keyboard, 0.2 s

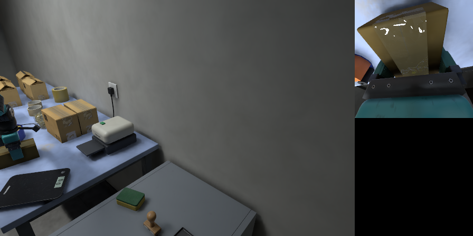R -722 542 789, 0 100 0, 62 0 -78, 85. Camera 584, 0 43 90, 100 0 0

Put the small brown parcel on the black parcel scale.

> r18 x10
